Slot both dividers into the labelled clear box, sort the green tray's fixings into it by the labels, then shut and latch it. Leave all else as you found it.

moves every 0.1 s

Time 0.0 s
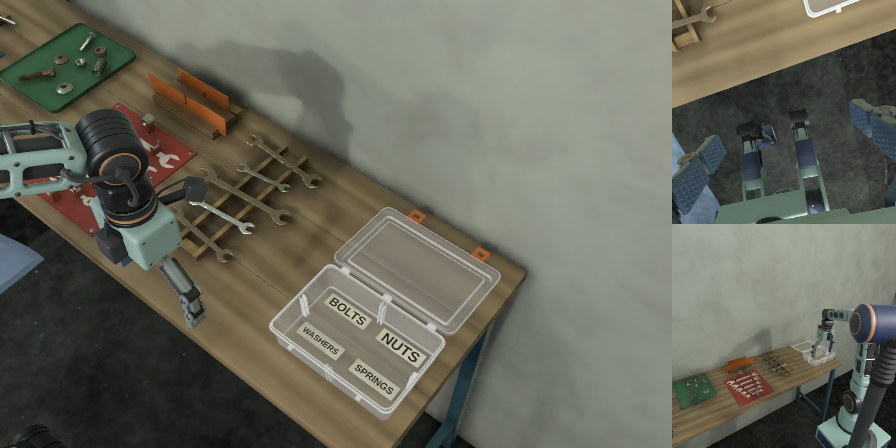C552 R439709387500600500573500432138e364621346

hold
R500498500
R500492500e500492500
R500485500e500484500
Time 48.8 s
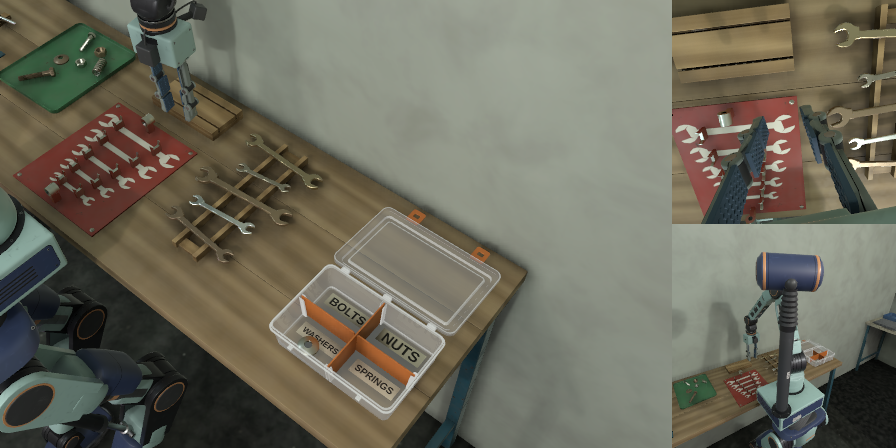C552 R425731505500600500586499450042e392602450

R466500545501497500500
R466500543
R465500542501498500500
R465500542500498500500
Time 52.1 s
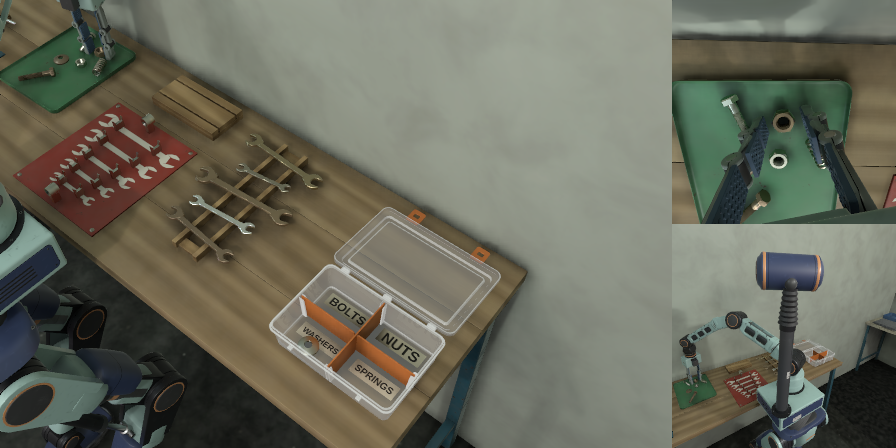C552 R366754579500600500592500461042e374643502

R500500500500500500460
R500500500500500500460
R500500500500500500460
R500500500500500500466
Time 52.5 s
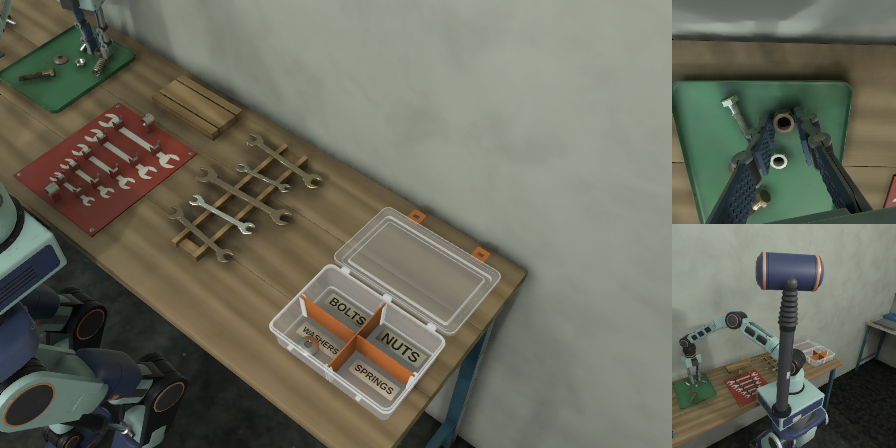C552 R366754579500600500592500461026e374643502

hold
hold
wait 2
R501488500
R503475497
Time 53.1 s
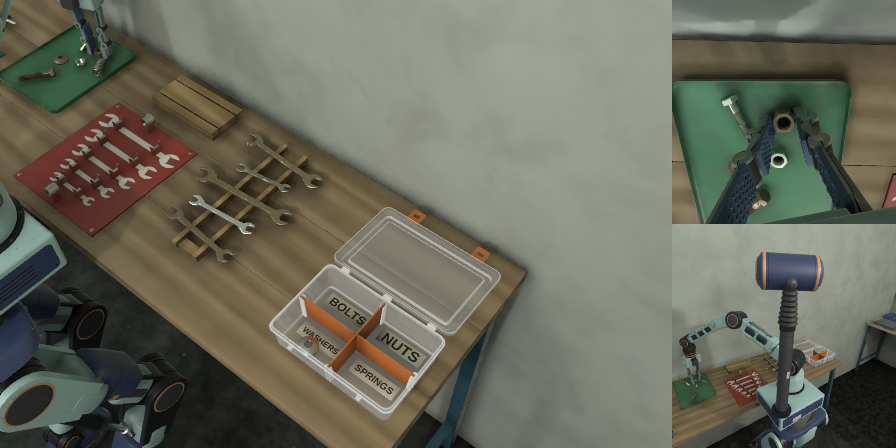C552 R367752579500600500592500461026e374642502

R510465489500501500500
R518464478
R526469469500501500500
R532475463499502500500
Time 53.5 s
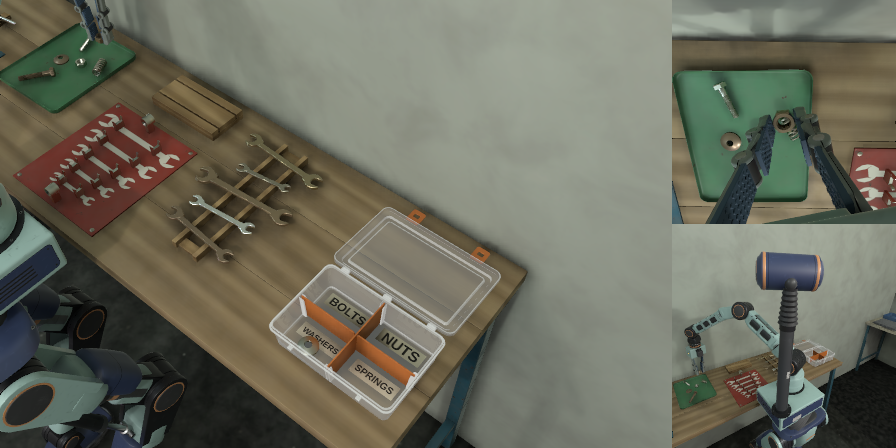C552 R372739573500600501592501460026e378628493

R534481461
R535485460499502500500
R535490459499502500500
R535494458499502500500
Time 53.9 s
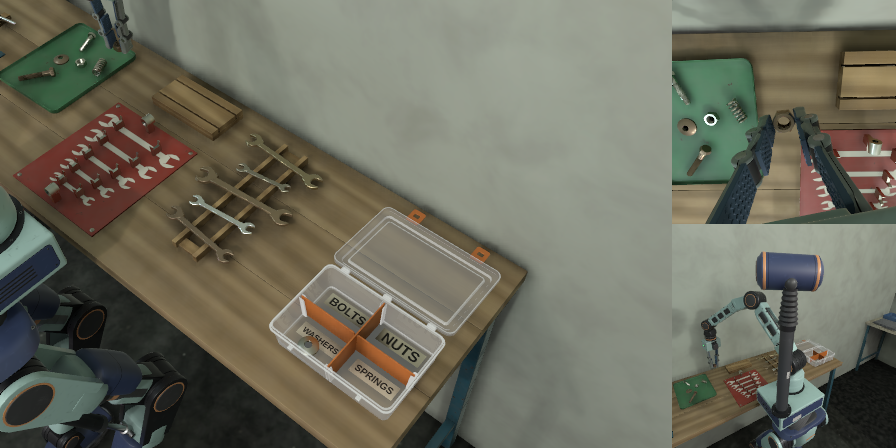C552 R389731553500600501590501457026e385615479

R536497458499502500500e514484472
R536499459499502500500e514486473
R536500458
R536500458499502500500
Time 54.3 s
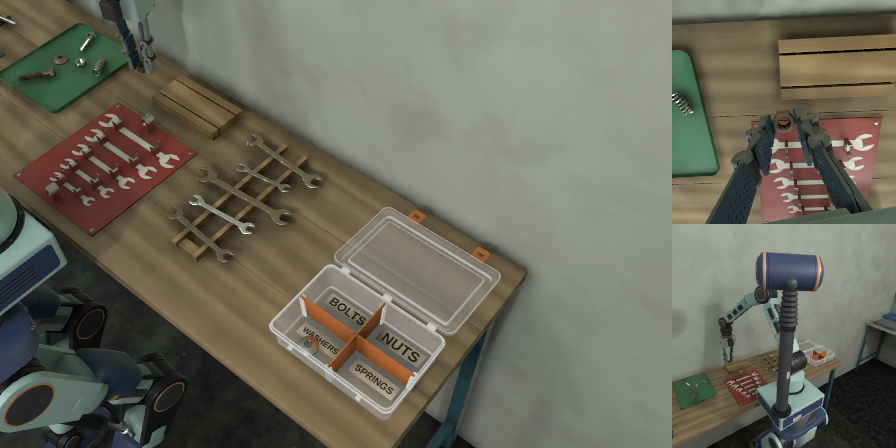C552 R405731535500600501589501455026e390608466

R536499458
R535499458499502500500
R536500458500502500500
R536500458500502499500
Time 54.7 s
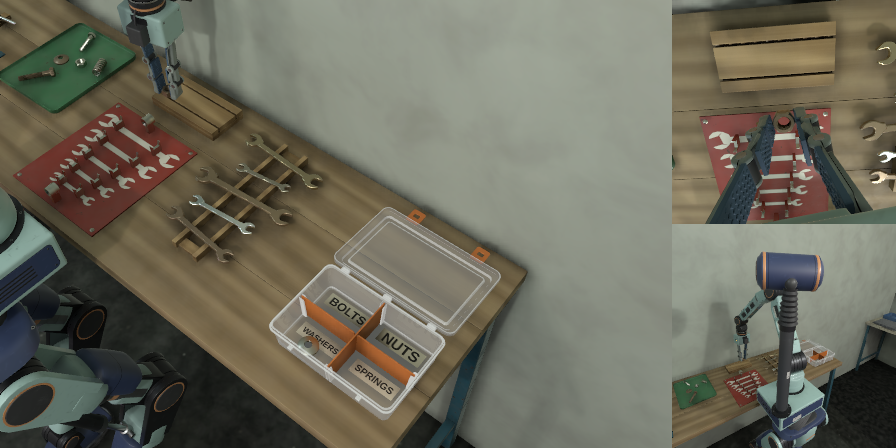C552 R420731517499600501588501452026e394604456

R536500458499502499500
R536500458499502500500
R537500458499502500500
R537500458
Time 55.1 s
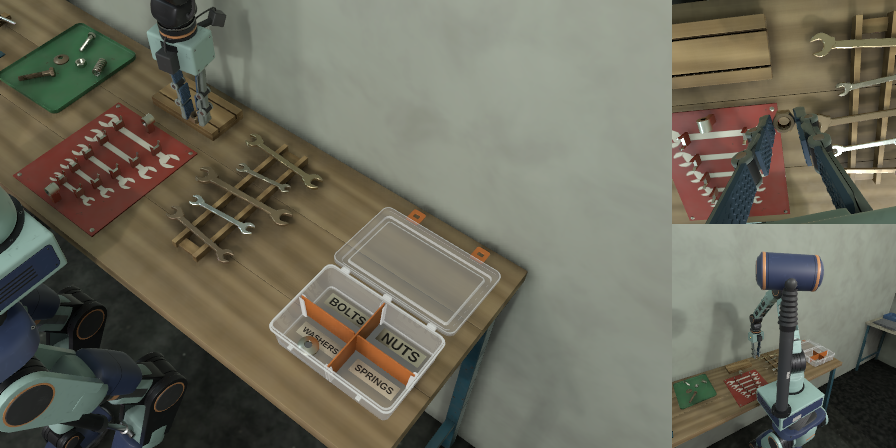C552 R436731499500600500587500450026e397602447

R536500458500502500500
R536500458500502500500
R536500458499502500500
R535500458499502499500
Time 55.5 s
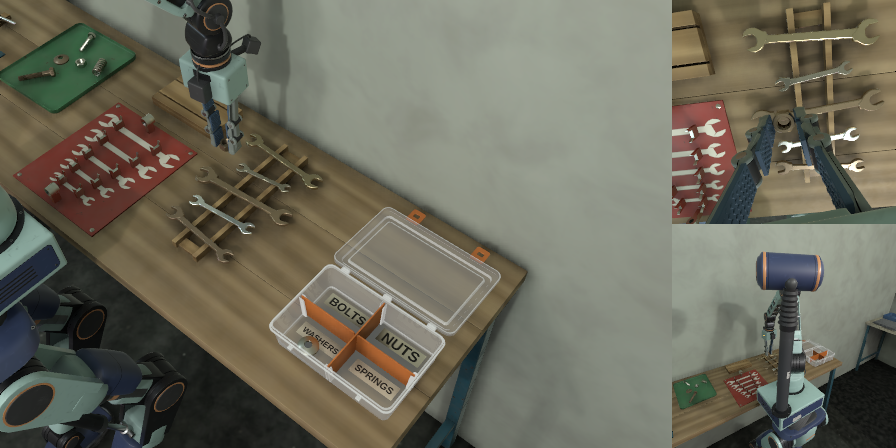C552 R452731481499600500585501448026e402602440

R536500458500502499500
R535500458500502500500
R536500457499502500500
R536500458499502499500
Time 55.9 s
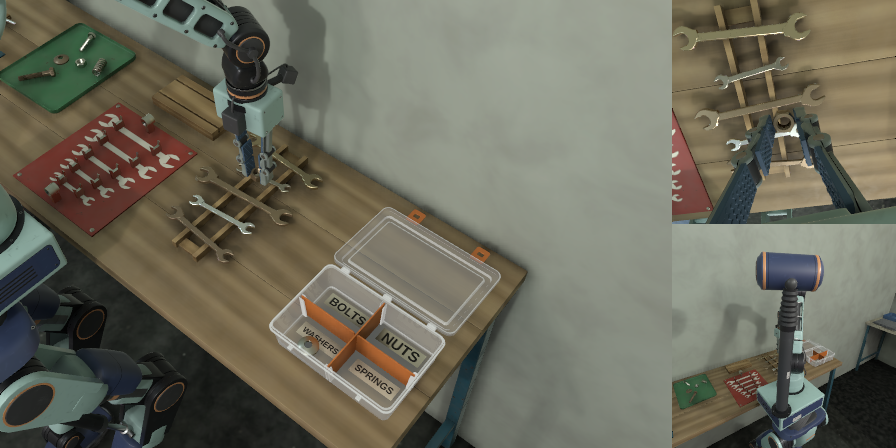C552 R467731462499600500584501445026e408605433

R535500459500502499500e517509482
R536500458500502500500e518511481
R537500457500502500500e519512482
R535500459e518513484
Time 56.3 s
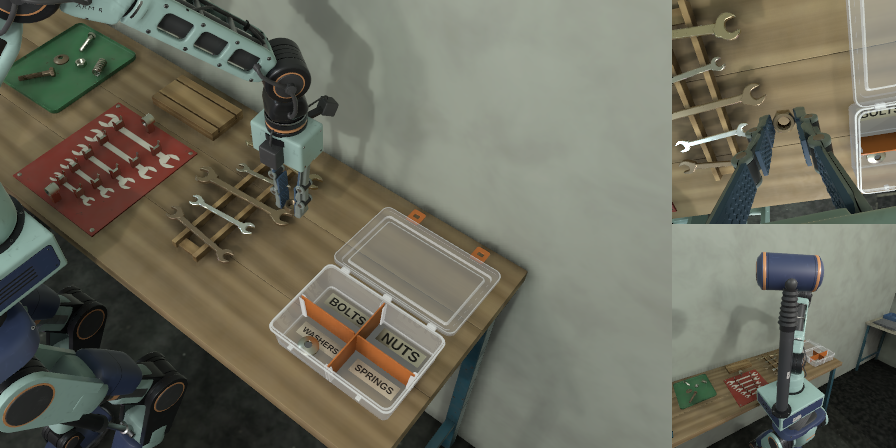C552 R481731446499600501582501443026e416609425

R535500458499502499500e518515484
R536501457
R536500458500502499500
R536500458500502499500
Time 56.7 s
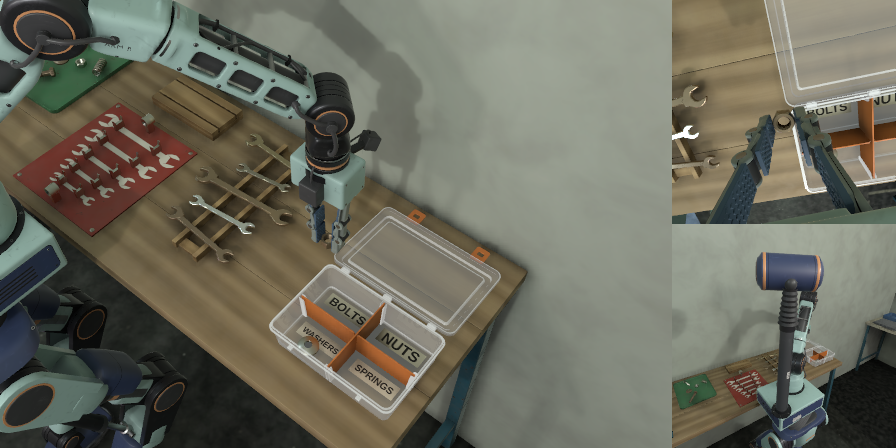C552 R499731426499600500581501441026e424617418

R536501458499502499500
R535501459499502500500
R536501458500502500500
R535502459500502499500
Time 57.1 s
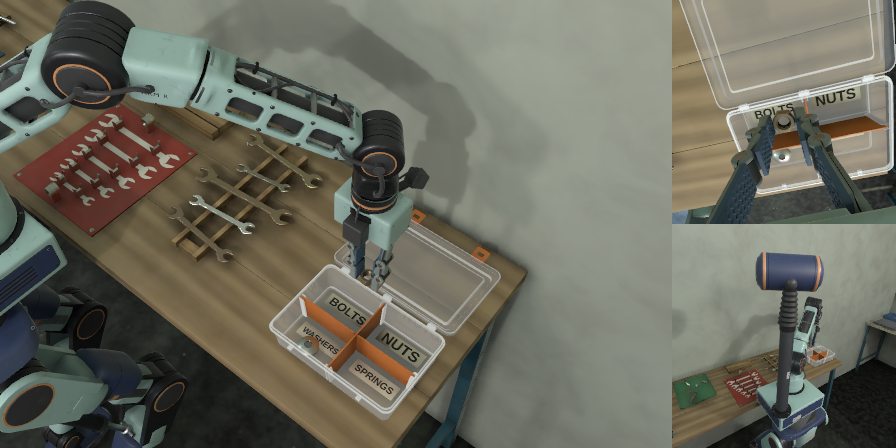C552 R514731408499600500579501438026e434629410

R534502460500502499500
R531502464499502499500
R522508475
R513513486
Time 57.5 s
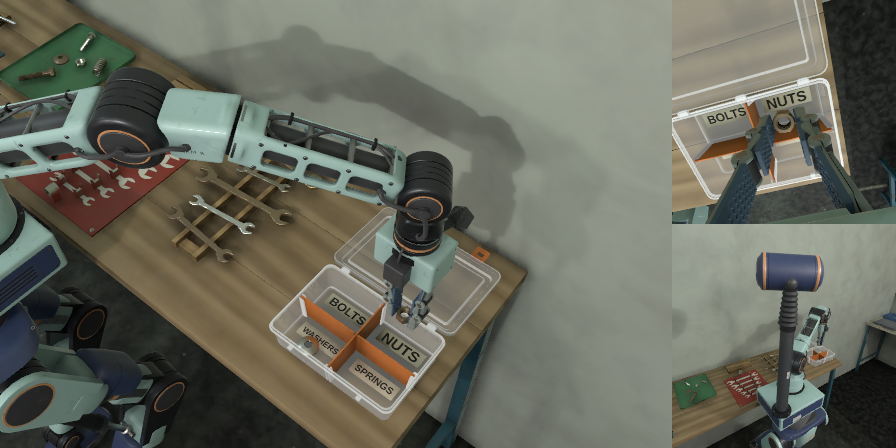C552 R527733393499600500577501436026e443646405

R506509495
hold
hold
hold
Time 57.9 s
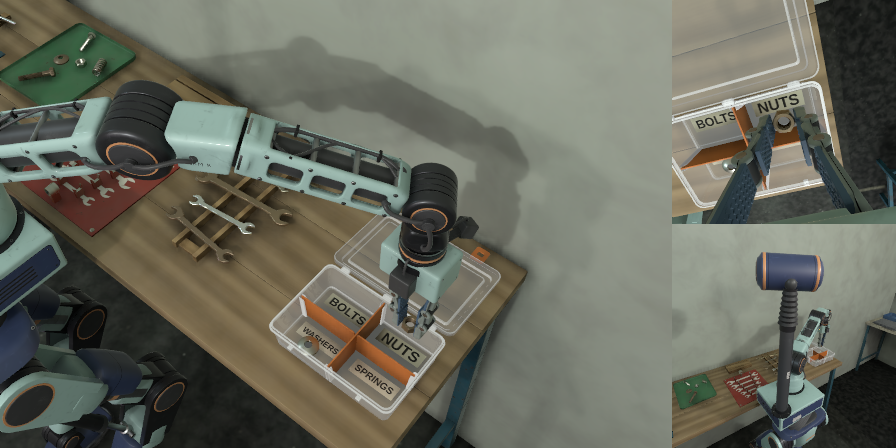C552 R528735392500600500577500436026e444649404

R500509501
R500519501
R500528501501500499500
R500529500
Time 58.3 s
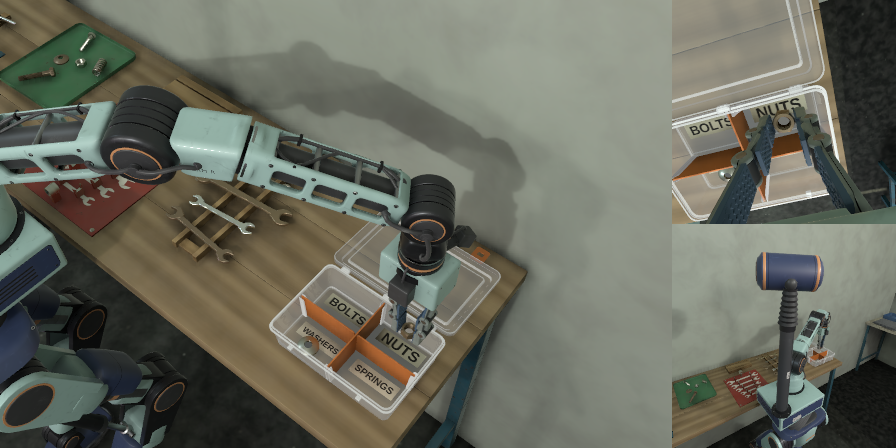C552 R528742392500600500577500436026e444651404

R500527500
R500524500
R500517500
R500511500
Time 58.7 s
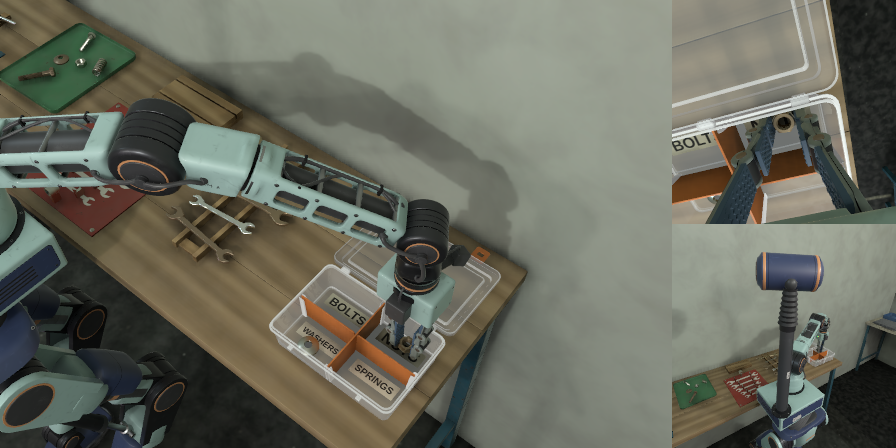C552 R528753392500600501577500436026e446656403

R500505500
hold
hold
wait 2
R500500500500500500510
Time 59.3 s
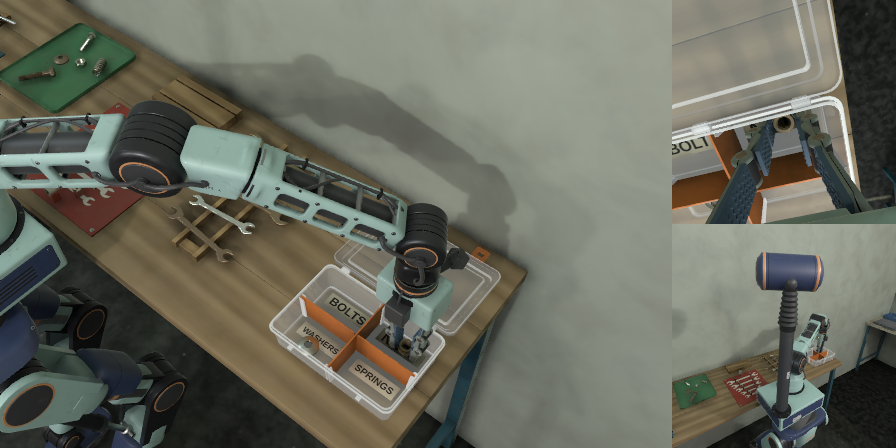C552 R528754392501600501577500436026e446656403

R500500500500500500508
hold
hold
R500493500
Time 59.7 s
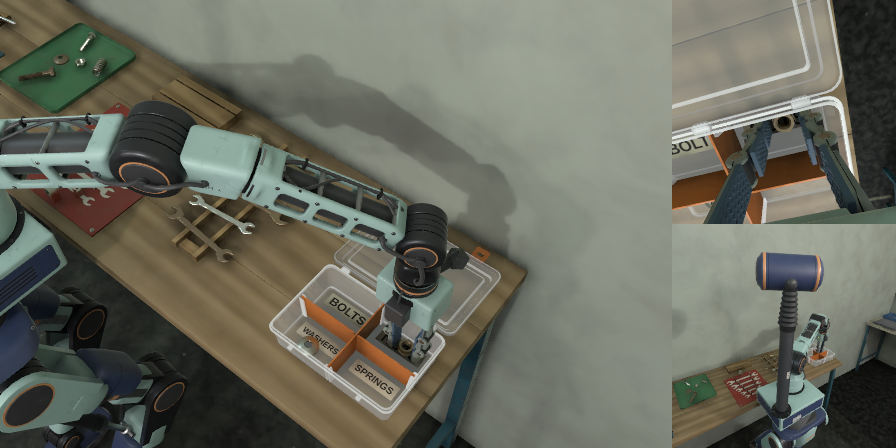C552 R528754392501600501577500436034e446656403

R500482500
R500468500
R500457500
R494454507
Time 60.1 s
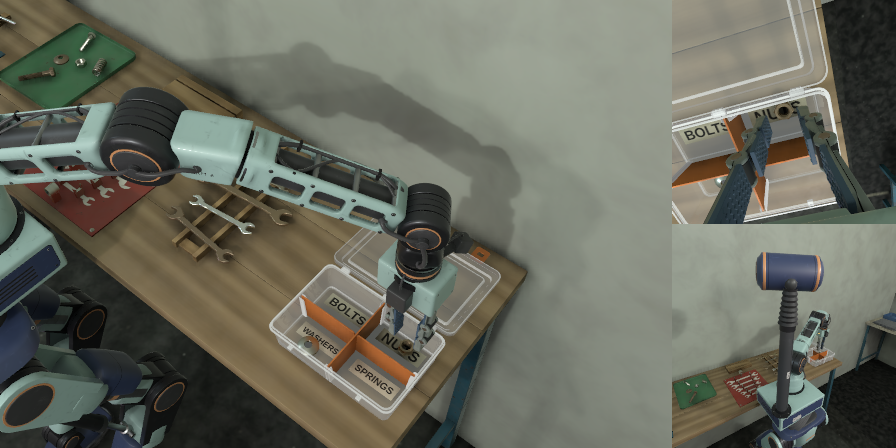C552 R528741392501600501577500436034e444650404

R483461518500502501500
R473476529500503501500
R467490536500504501500
R463499539500504501500
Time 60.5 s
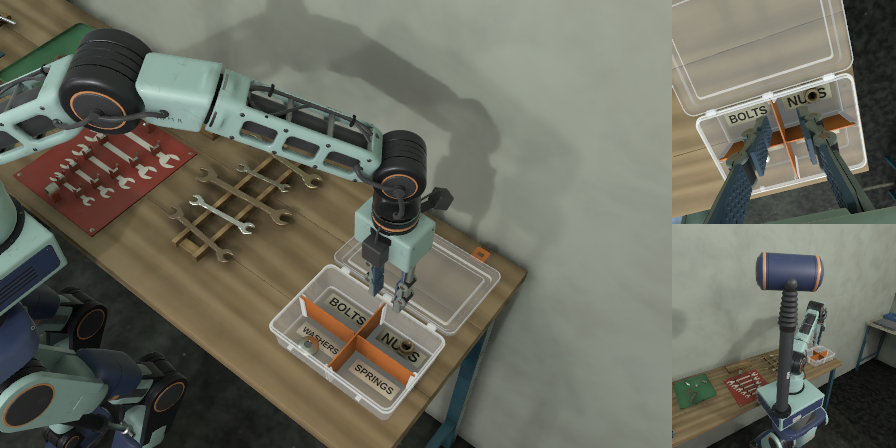C552 R520730401501600500575500434034e435632409

R463501541500504500500
R463501541500504501500
R463500541500505501500
R464501541500505501500
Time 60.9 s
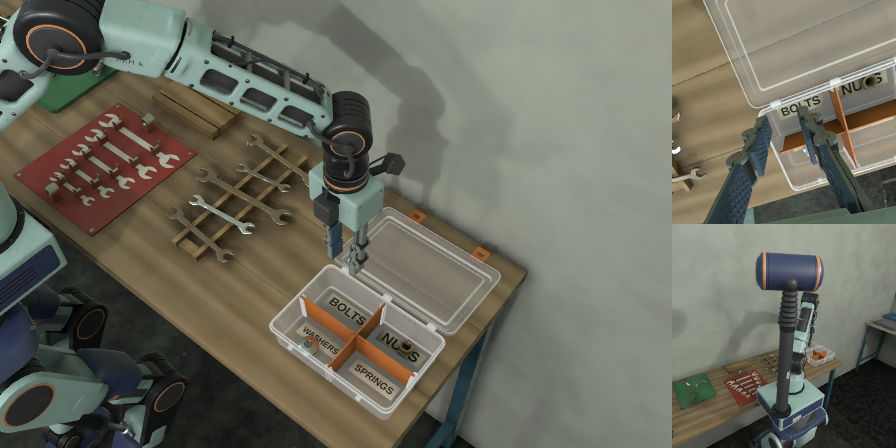C552 R504730418501600500571499429034e425618418

R464500540501504501500
R464500541501504501500
R464500541500504501500e481484514
R463500542500504501500
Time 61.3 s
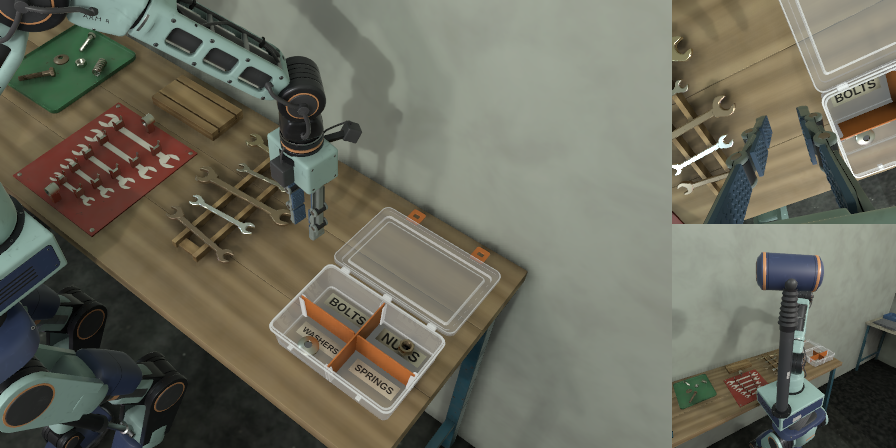C552 R486731438501600500565500424034e416610425

R464499540500504501500
R464500541501504501500
R464500541501504500500
R464500541500504500500
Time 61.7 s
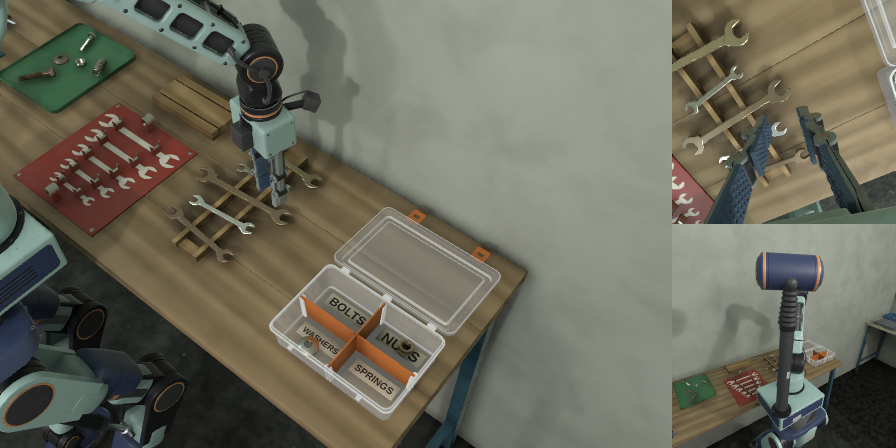C552 R470731456501600500560500420034e407604432

R464499540500504501500
R464500540500504501500
R464500540500504501500
R463500541501504501500
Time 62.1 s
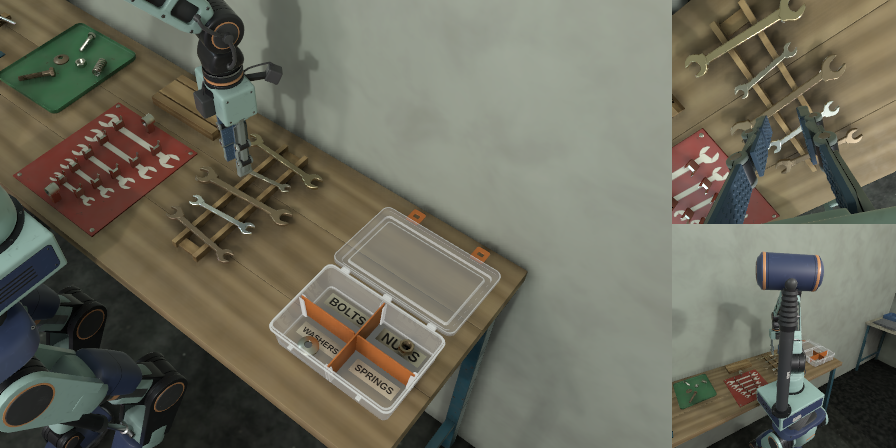C552 R454731473500600499555499417034e400602439

R462500541501504500500
R463500540500504500500
R462500540500504501500
R462500540501504501500
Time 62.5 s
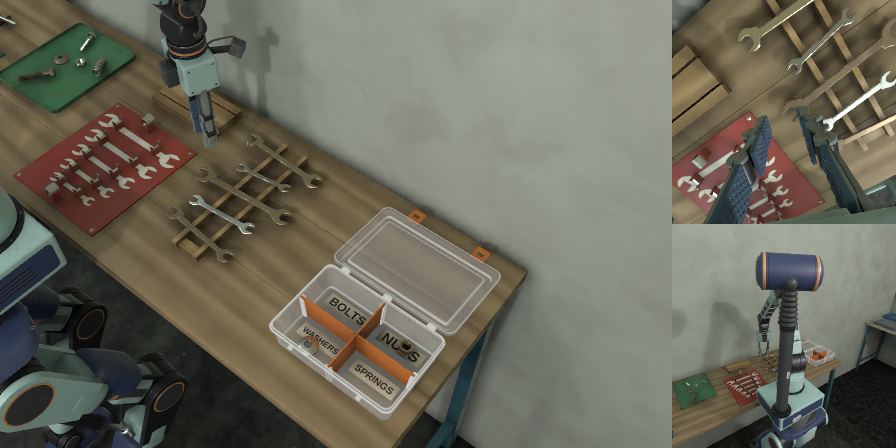C552 R438731491500600499550499413034e393600446

R462500539501504500500
R462500539500505500500
R462500540500505501500
R462500540501504501500
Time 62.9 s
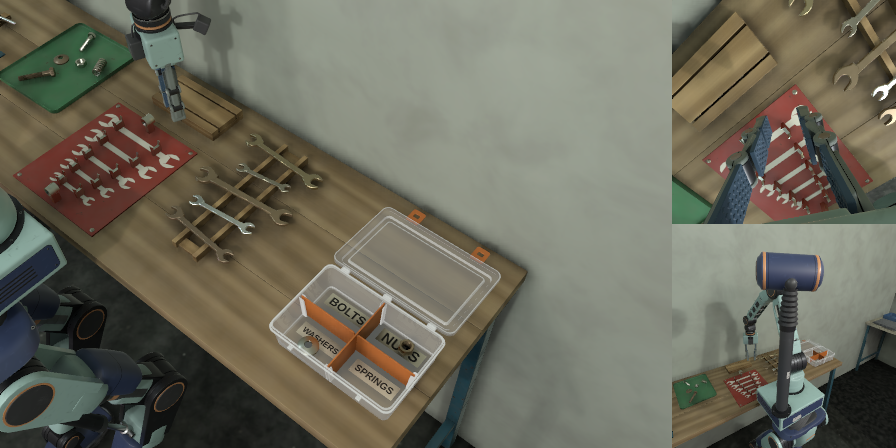C552 R421731508500600499544499410034e388601454

R462500539501504500500e493505516
R461500539500504500500
R462500538500504500500
R461501539501504501500
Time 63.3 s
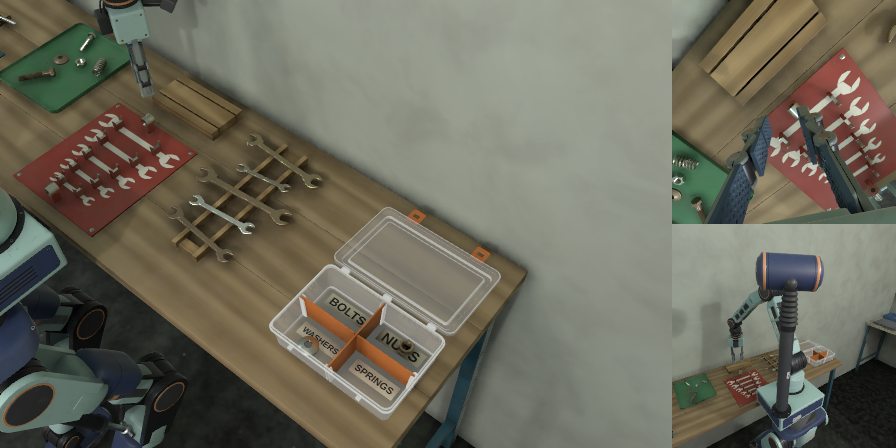C552 R404731525500600499538499407034e384604462

R462500539501504501500
R462500538501504500500
R462500538501504500500
R461500539500504500500
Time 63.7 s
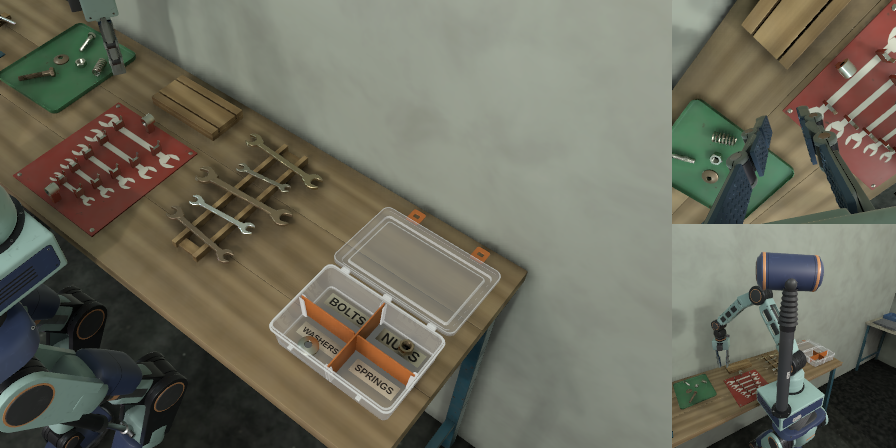C552 R389731539500600500533500406034e379609472

R462501540500504500500
R462502540501504500500
R463501539501504501500
R464501538501504501500
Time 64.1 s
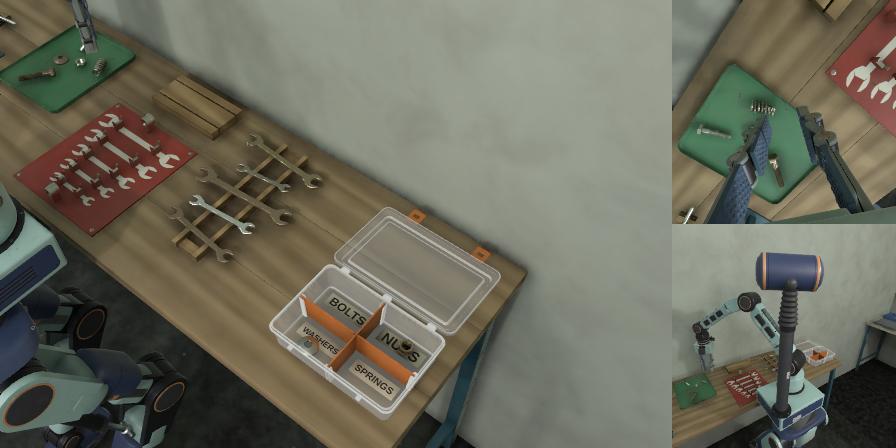C552 R370731559500600499526499403034e372617484

R466502536501504500500
R472506529501503500500
R483512519501502500500
R493512508
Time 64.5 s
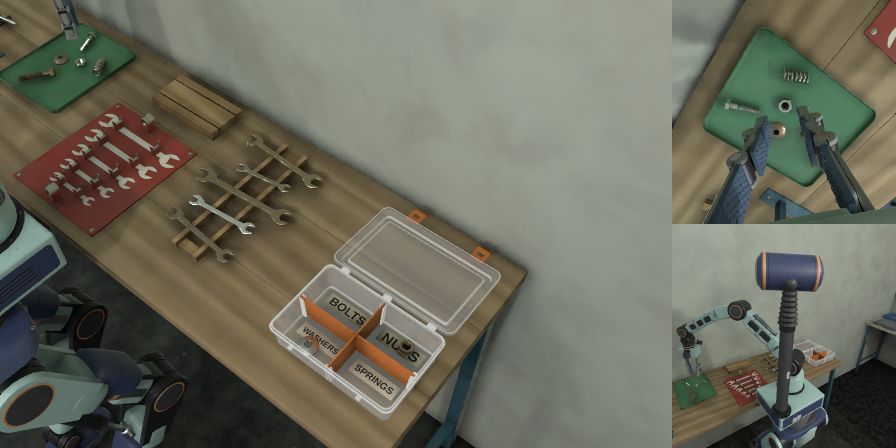C552 R359734571500600499522499402034e365626493

R498506503
hold
hold
hold
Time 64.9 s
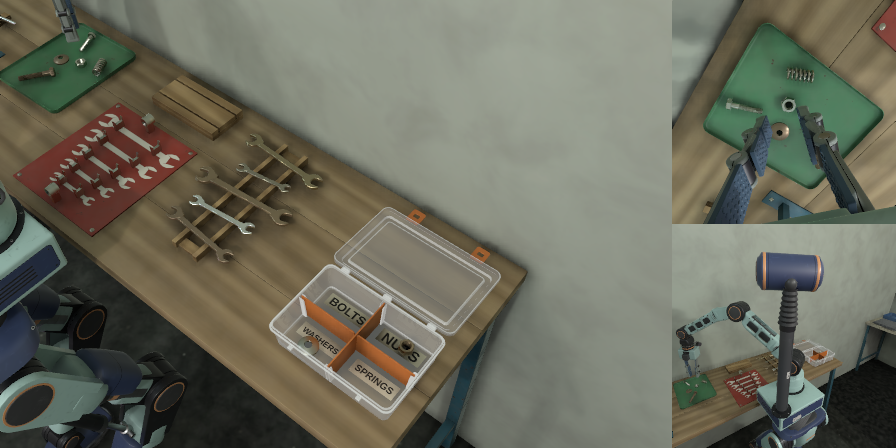C552 R358735572500600500521500402034e365627494

R499509498500500500504
R499520496
R499528495
R499530496
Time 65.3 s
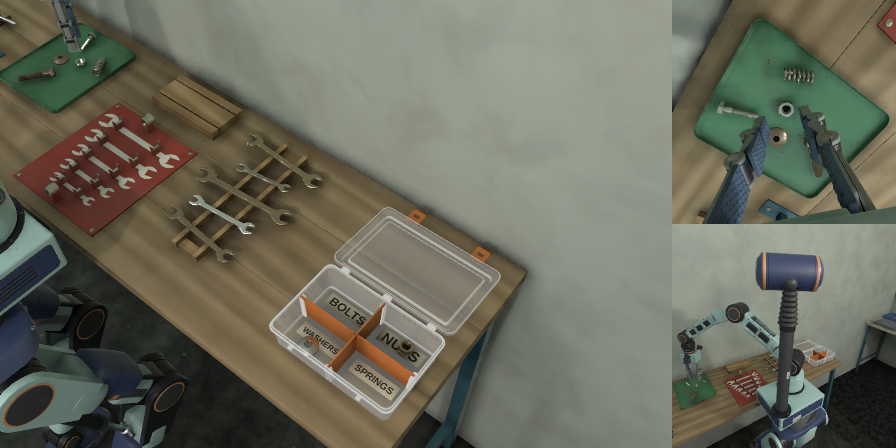C552 R358742571500600500521500402038e365629495

R499528497
R500524499
R500518499
R500512500
